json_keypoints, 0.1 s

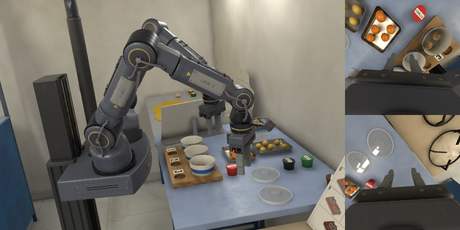R 502 -319 991, 1 1 -100, -50 -86 -1, 49. L 451 24 993, 1 1 -100, -74 -68 -2, 38. Base. Camera 329 -1271 1472, -3 96 -29, 99 0 -11
{"right": {"points": [501.6, -319.5, 1110.8, 519.7, -288.8, 991.1, 484.8, -348.7, 990.5]}, "left": {"points": [449.9, 22.9, 1113.2, 429.7, 4.8, 992.8, 472.5, 44.1, 993.7]}, "base": [0.0, 0.0, 0.000]}

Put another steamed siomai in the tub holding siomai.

{"right": {"points": [501.6, -319.3, 1110.9, 519.7, -288.8, 991.1, 484.9, -348.7, 990.6]}, "left": {"points": [470.5, 62.4, 1128.6, 453.6, 41.2, 1008.1, 488.9, 87.3, 1009.1]}, "base": [0.1, -0.1, 0.000]}
